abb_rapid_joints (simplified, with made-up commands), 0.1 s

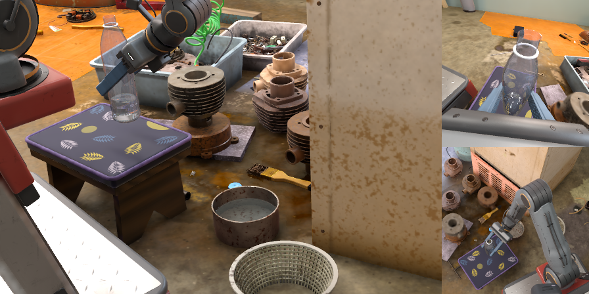R joints -7 38 134 -108 -52 11, 512 243 311, -24 73 -64, 95 31 -1, 60. Torso joints 110. Camera -166 -1045 898, 52 71 -47, 78 -62 -8
MoveAbsJ [-6.6,37.8,133.7,-108.4,-52.1,11.0], v10, fine, tool0;
g_MoveTo 60.1;
Set_torso [110.3];

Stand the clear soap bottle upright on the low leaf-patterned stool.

MoveAbsJ [-10.2,40.6,132.7,-103.3,-51.4,8.9], v300, fine, tool0;
g_MoveTo 57.5;
